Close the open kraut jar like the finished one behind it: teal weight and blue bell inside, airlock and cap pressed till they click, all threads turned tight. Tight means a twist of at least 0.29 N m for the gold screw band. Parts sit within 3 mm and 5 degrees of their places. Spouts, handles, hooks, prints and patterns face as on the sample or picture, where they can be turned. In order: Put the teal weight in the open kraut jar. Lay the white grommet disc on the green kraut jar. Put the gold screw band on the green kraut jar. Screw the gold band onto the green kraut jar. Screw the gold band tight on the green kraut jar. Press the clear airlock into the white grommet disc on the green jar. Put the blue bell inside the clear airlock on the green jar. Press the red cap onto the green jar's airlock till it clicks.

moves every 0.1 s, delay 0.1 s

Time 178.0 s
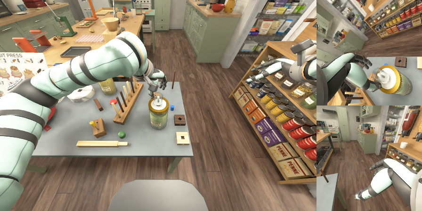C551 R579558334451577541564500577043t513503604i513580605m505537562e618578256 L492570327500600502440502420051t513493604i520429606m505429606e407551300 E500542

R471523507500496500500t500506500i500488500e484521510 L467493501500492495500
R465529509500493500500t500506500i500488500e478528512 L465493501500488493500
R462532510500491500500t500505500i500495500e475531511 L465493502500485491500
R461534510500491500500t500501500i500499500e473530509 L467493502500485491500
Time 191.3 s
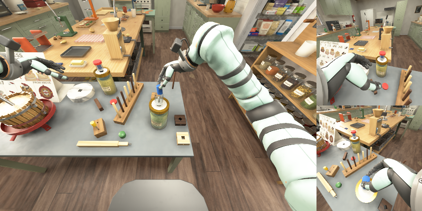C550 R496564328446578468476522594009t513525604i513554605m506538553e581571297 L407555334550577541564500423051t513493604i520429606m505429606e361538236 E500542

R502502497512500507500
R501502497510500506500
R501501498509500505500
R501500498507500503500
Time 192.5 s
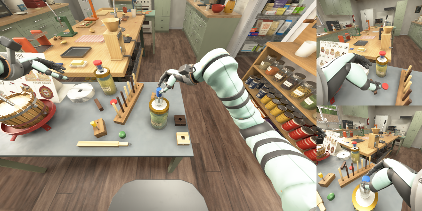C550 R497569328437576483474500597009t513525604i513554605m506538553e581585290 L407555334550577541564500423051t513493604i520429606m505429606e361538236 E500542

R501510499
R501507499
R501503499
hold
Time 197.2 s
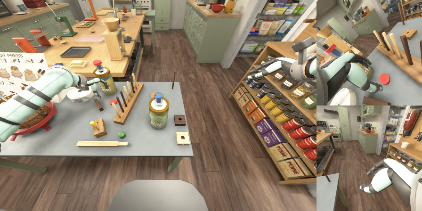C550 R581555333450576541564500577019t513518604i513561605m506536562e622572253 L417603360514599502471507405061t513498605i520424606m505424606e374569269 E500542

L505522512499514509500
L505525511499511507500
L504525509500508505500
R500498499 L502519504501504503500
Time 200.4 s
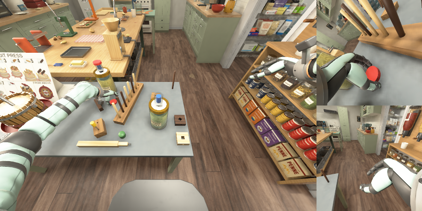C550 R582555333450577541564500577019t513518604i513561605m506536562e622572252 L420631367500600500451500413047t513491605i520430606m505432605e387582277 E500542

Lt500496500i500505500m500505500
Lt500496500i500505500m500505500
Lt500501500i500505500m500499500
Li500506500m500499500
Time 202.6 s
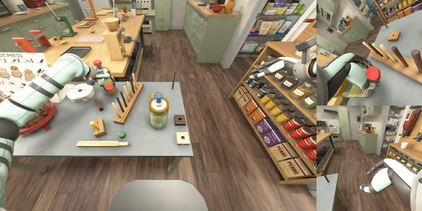C550 R582555333450577541564500577019t513518604i513561605m506536562e622572252 L428595363500600500447500415039t513488604i520437605m505436605e381565280 E500542

L537465480500503500500
L540470478
L543476476499502499500
L545480475499502499500
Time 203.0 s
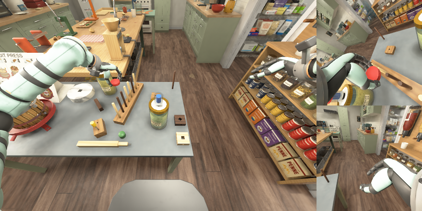C550 R582555333450577541564500577019t513518604i513561605m506536562e622572252 L446578353499600501444500417039t513488604i520437605m505436605e384556285 E500542

L545482475500502500500
L545484476500502500500
L546484475500502499500
L546484475500502499500
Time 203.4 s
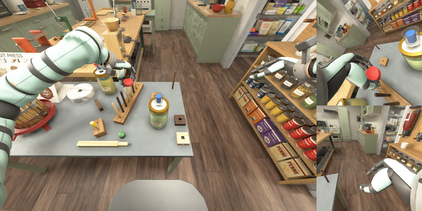C550 R582555333450577541564500577019t513518604i513561605m506536562e622572252 L467571342499600500442500418039t513488604i520437605m505436605e392550292 E500542

L545484475500502500500
L544485475500502500500e531488518
L542487476499502499500
L534496481499502499500
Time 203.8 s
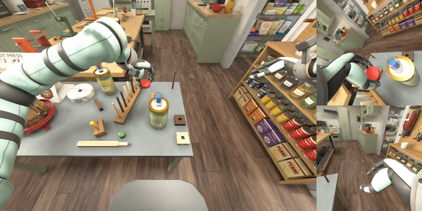C550 R582555333450577541564500577019t513518604i513561605m506536562e622572252 L484566333499600501440500420039t513488604i520437605m505436605e401545298 E500542

L523506486
L511511492
R498498499 L503511496
L499506498
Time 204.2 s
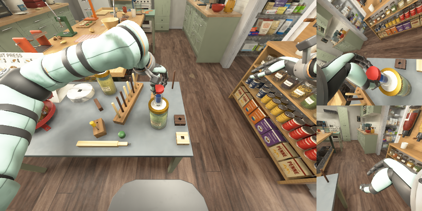C551 R582555333450577541564500577019t513518604i513561605m506536562e622571252 L495567327499600500439500421039t513488604i520437605m505436605e409544302 E500542

L499501499
hold
hold
L498502499
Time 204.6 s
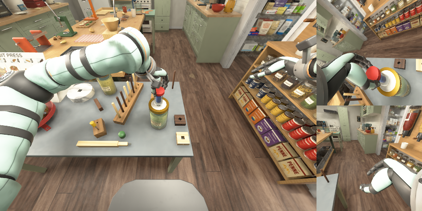C551 R582555333450577541564500577019t513518604i513561605m506536562e622571252 L496569327500600500439500421039t513488604i520437605m505436605e410545302 E500542

L498505500
L498506501
L498506500500500499500
L498505499t500487498m500507499
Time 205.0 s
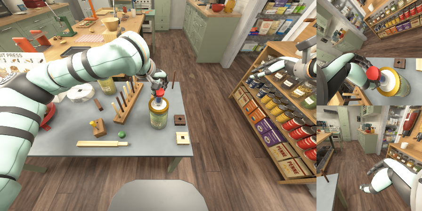C551 R582555333450577541564500577019t513518604i513561605m506536562e622571252 L496572327500600500439500421039t513488604i520437605m505436605e409548301 E500542

L499503499
L500501500
L500500501
L499500501
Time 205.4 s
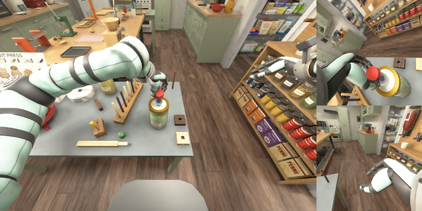C550 R582555333450577541564500577019t513518604i513561605m506536562e622572252 L496573328501600500439500421039t513488604i520437605m505437605e409548301 E500542

L498500500
L497500499500500500500
L496500498
L497500497
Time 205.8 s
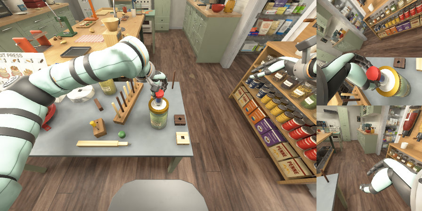C550 R582555333450577541564500577019t513518604i513561605m506536562e622572253 L495573328501600499439500421038t513488604i520437605m505437605e408548301 E500542

L499499496
L500499496
L501499497
L502498499
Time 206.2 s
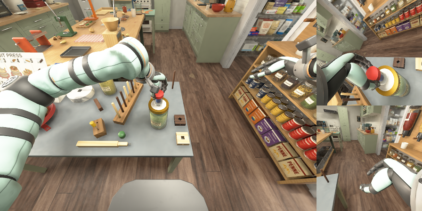C551 R582555333450577541564500577019t513518604i513561605m506536562e622571252 L495574327501600500439500421039t513488604i520437605m505436606e409548301 E500542

L501498500
L500499501
L499499502
L499500500
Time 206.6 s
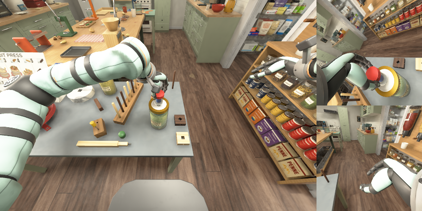C550 R582555333450577541564500577019t513518604i513561605m506536562e622571252 L496574328501600500439500421039t512489604i520438605m505437605e409549302 E500542

L498501498
hold
hold
hold
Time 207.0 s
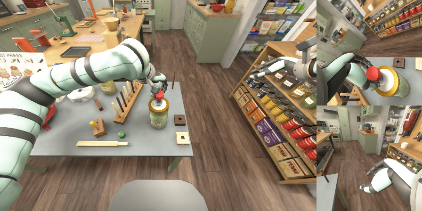C551 R582555333450577541564500577019t513518604i513561605m506536562e622571252 L496575327501600499439500421039t512489604i520438605m505437605e409549301 E500542

hold
hold
L498499499
hold
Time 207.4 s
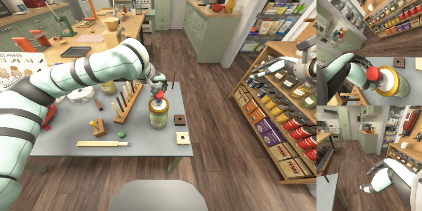C551 R582555333450577541564500577019t513518604i513561605m506536562e622571252 L496574327501600500439500421039t512489604i520438605m505437605e409549301 E500542

hold
Lt501489499i500504499m500505498
Lt500496500i500501500m500502500
Lt500501500i500499500m500499500
Lt500501500m500499500
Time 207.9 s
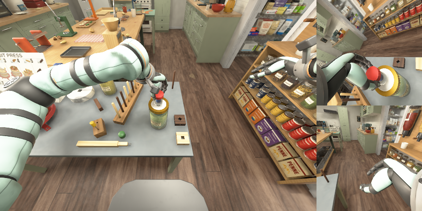C551 R582555333450577541564500577019t513518604i513561605m506536562e622571252 L495575327501600500439500421039t513489604i520437605m505437605e408549301 E500542

Lt500502500i500498500m500498500
Lt500502500i500498500m500498500
Lt500506500i500492500m500493500
Lt500504500m500493500
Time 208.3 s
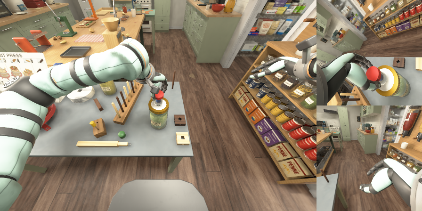C551 R582555333450577541564500577019t513518604i513561605m506536562e622571252 L495575327501600500439500421044t513491604i520435605m505434606e409549301 E500542

Lt500502500
Lt500499500
L499498499
L498494499
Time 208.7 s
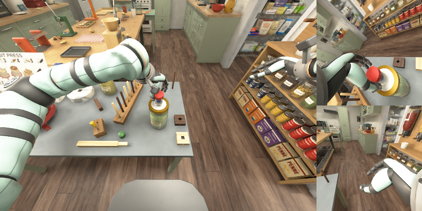C551 R582555333450577541564500577019t513518604i513561605m506536562e622571252 L495575327501600500439500421053t513494604i520428605m505428606e409549301 E500542

L498490498
L498488498
L498488498
L498492499
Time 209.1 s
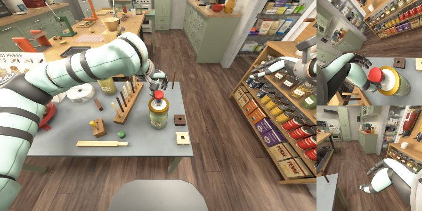C551 R582555333450577541564500577019t513518604i513561605m506536562e622571252 L495570327501600500439500421053t513493604i520428605m505428606e408546301 E500542

hold
hold
L499499499t500497500i500503500m500503500
L499500499t500491500i500508500m500509500
Lt500488500i500512500m500512500
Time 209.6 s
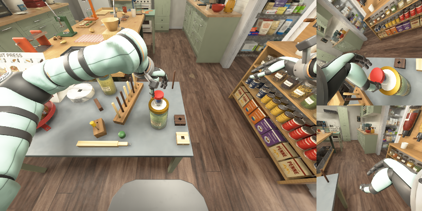C551 R582555333450577541564500577019t513518604i513561605m506536562e622571252 L495570327501600500439500421048t513491604i520431605m505431606e408546301 E500542

L499500499t500488500i500512500m500513500
L499500499t500489500i500511500
L499500498t500497500i500506500m500506500
L499500498t500497500i500504500m500504500e502506500
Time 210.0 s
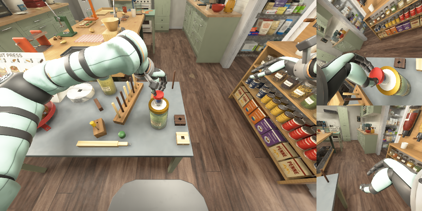C551 R582555333450577541564500577019t513518604i513561605m506536562e622571252 L495571327501600500439500421023t513479605i520443606m505443606e408546301 E500542

L499500499t500500499m500502500
L499500499t500495499i499503499m500503499
L499501499t500499500i500501500m500501500
L499501499t500496500i500502500m500502499
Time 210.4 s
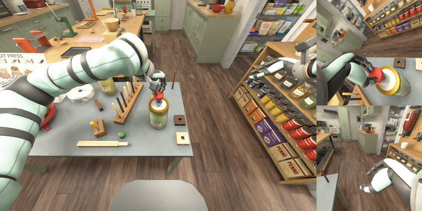C550 R582555333450577541564500577019t513518604i513561605m506536562e622572252 L495572327501600500439500421018t513477604i520447605m505446605e409548301 E500542

L499502499t500500501i500499500m500499500
L499503499i500499500
L499506499
L499508499i500499500
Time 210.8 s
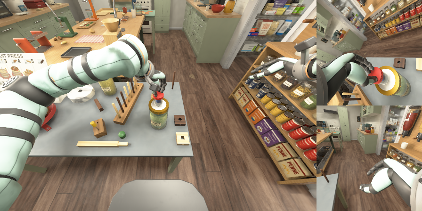C550 R582555334450577541564500577019t513518604i513561605m506536562e622572253 L495572328501600500439500421016t513475604i520446605m505446605e409549302 E500542

L499510499
L499511500i500499500
L499513500
Li500499501
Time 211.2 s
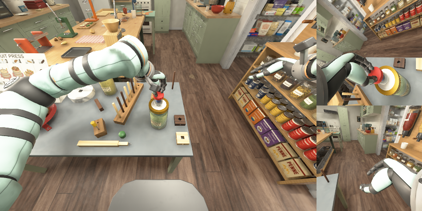C550 R582555334450577541564500577019t513518604i513561605m506536562e622572254 L495573328501600500439500421016t513475604i520446605m505446605e409549302 E500542

R499499501500501500500 L499514500m501499501
Lt500502501
Lt500502501
hold
Lt500503501
Rt500497500i500503500 L499513500t500506501i500496501m500495501
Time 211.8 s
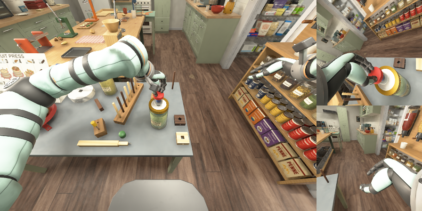C550 R582556334451576542565500576019t513518604i513561605m506536562e622572254 L495573329501600500439501421016t513475604i520446605m506446605e409549303 E500542

Rt500491500i500508500 L499510500t500513500i500489500m500489501
Rt500486500i500514500 L499507500t501521500i500481500m500481501
Rt500482500i500517500 L498502500t501530499i500472499m499473500
Rt500481499i500518499 L498498499t501538497i500466497m499467498
Rt500484499i500514498 L499494498t500525497i500479498m499463495
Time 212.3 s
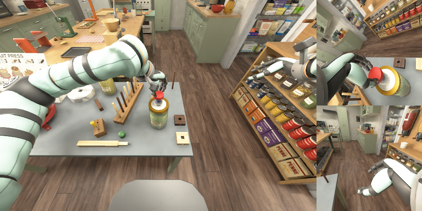C550 R582555334451576541565500576038t512505605i513575606m506536562e622572253 L495573328501600500439500421043t513489605i520431605m506435604e408549302 E500542

L499490498t500512498m500483498
Ri500504499 L499487498t500501501i500498501m500498502
L498483498t499498501i500501501m501506503
L495477499500498499500m500506502
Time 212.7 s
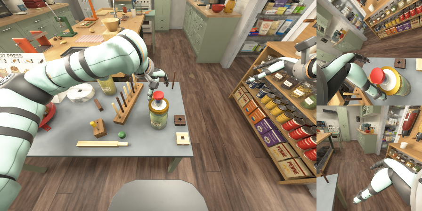C550 R582555333451576541565500576060t512490603i513589604m506536562e622572252 L495569327501600500439500421080t513513602i520409604m505406604e409545301 E500542

L490473500500496498500
L478479500500492495500
L466487501500487492500
L462494501500485491500e466505482
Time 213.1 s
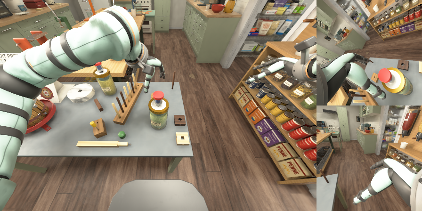C550 R582555333451576541565500576060t512490603i513589604m506536562e622572252 L488560328506600500447503415080t513511603i520410604m505410605e400539297 E500542

L462497501500484491500e469507481
L464498501500484491500
L465497501500484491500
L465497501500484492500
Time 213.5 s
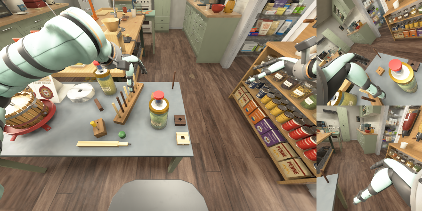C550 R582555333451576541565500576060t512490603i513589604m506536562e622572252 L473558329520598503469510405080t513511603i520410604m505410605e386541287 E500542

L464498501500484492500
L464498501500484491500
L464498501500484491500
L465498500500484491500
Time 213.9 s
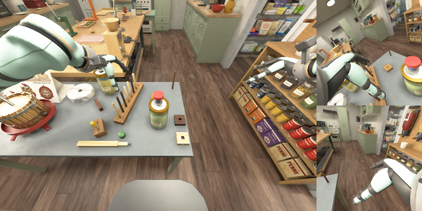C550 R582555333451576541565500576060t512490603i513589604m506536562e622572252 L457557330532594510495512401080t513511603i520410604m505410605e374540274 E500542

L465498501501484492500
L466498501501485492500
L466497501500484491500
L465497500500484491500
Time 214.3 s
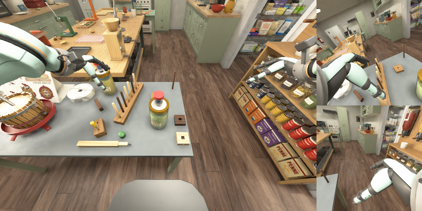C550 R582555333451576541565500576060t512490603i513589604m506536562e622572252 L443557331541589519521512403080t513511603i520410604m505410605e367537260 E500542

L465498500500484491500
L465498500500484491500
L465498501500484491500
L465498501500484492500
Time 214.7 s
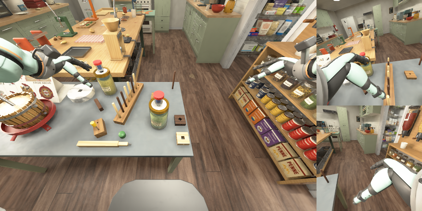C550 R582555333451576541565500576060t512490603i513589604m506536562e622572253 L429556332547584529542508410080t513511603i520410604m505410605e364531248 E500542

L465497501501485493500
L466497500501489494500
L468498500500492495500
L475498500
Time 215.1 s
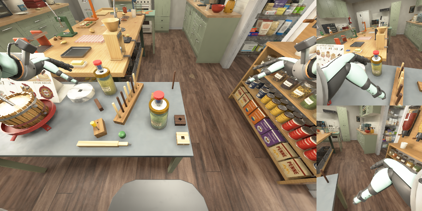C550 R582555334451576541565500576060t512490603i513589604m506536562e622572253 L412555334549577540562501421080t513511603i520410604m505410605e366519233 E500542

L484498500500498500500
L492499500
hold
hold
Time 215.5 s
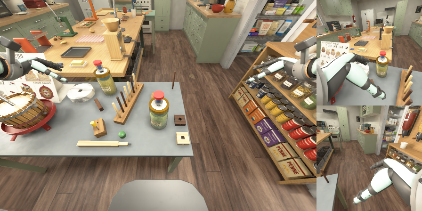C550 R582555334451577541565500576060t512490603i513589604m506536562e622572253 L406555334549577541564500423080t513511603i520410604m505410605e367517231 E500542

hold
L500498498
hold
hold
hold
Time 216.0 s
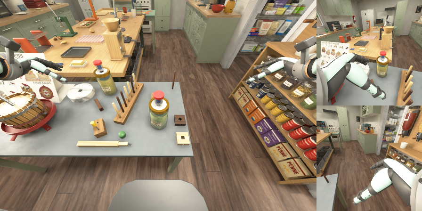C550 R582555334451577541565500576060t512490603i513589604m506536562e622572253 L406555334549577541564501423080t513511603i520410604m505410605e367517231 E500542

hold
hold
hold
hold
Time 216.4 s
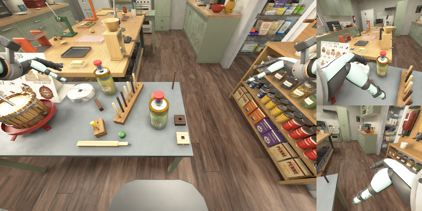C550 R582555334451577541565500576060t512490603i513589604m506536562e622572253 L406555334549577541564501423080t513511603i520410604m505410605e367517231 E500542

hold
hold
hold
hold
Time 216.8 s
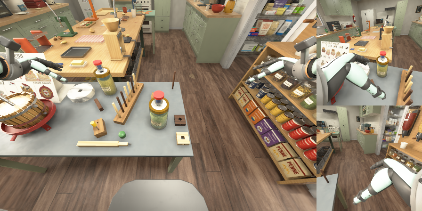C550 R582555334451577541565500576060t512490603i513589604m506536562e622572253 L406555334549577541564501423080t513511603i520410604m505410605e367517231 E500542

done
